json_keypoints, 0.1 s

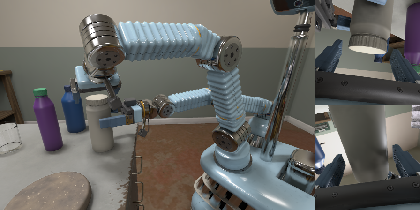R 277 643 110, 21 98 0, -98 21 0, 94. L 285 651 181, 76 -10 -64, 13 99 0, 94. Camera -192 785 312, 74 -58 -34, -62 -79 0
{"right": {"points": [251.1, 526.0, 110.6, 332.4, 631.0, 110.3, 221.1, 655.4, 110.3]}, "left": {"points": [193.2, 662.4, 257.9, 292.3, 707.1, 181.4, 277.3, 594.1, 180.9]}}

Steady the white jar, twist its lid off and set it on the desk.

{"right": {"points": [250.8, 526.0, 109.9, 316.1, 634.5, 110.4, 237.0, 651.8, 110.5]}, "left": {"points": [192.9, 662.7, 257.9, 289.2, 687.7, 181.3, 279.6, 614.4, 181.0]}}
